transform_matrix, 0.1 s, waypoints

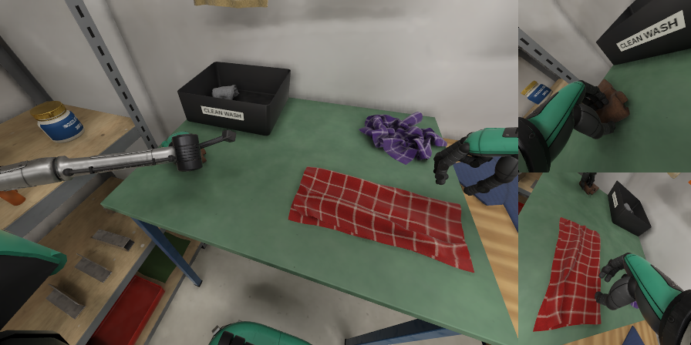R 478 -253 992, 0 0 -100, 48 88 0, 28, tips 15 25 124, 24 69 126, 7 68 125, -10 40 66, -21 39 60. L 496 370 886, 21 24 -95, -63 -71 -32, 37, tips 15 -21 125, 21 -73 126, 4 -73 125, -13 -73 122, -28 -75 109. Base. Head 17 41. Camera 128 25 1308, 64 22 -74, 29 -96 -3
right matrix: -0.879 0.477 0.003 0.478 0.477 0.879 -0.004 -0.253 -0.005 -0.002 -1.000 0.992; gripper: 0.028; thumb: 0.015 0.025 0.124; index: 0.024 0.069 0.126; middle: 0.007 0.068 0.125; ring: -0.010 0.040 0.066; little: -0.021 0.039 0.060
left matrix: 0.745 -0.632 0.214 0.496 -0.667 -0.705 0.240 0.370 -0.001 -0.321 -0.947 0.886; gripper: 0.037; thumb: 0.015 -0.021 0.125; index: 0.021 -0.073 0.126; middle: 0.004 -0.073 0.125; ring: -0.013 -0.073 0.122; little: -0.028 -0.075 0.109
base: 0.000 0.000 0.000
head: 0.301 0.722

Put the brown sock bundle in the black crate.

right matrix: -0.877 0.480 0.004 0.478 0.480 0.877 -0.003 -0.252 -0.005 -0.001 -1.000 0.991; gripper: 0.029; index: 0.024 0.068 0.126; little: -0.020 0.039 0.059
left matrix: 0.745 -0.621 0.242 0.499 -0.667 -0.693 0.275 0.373 -0.003 -0.367 -0.930 0.884; gripper: 0.025; thumb: 0.015 -0.027 0.125; index: 0.021 -0.065 0.126; middle: 0.004 -0.066 0.125; ring: -0.013 -0.066 0.122; little: -0.028 -0.068 0.109
head: 0.307 0.718
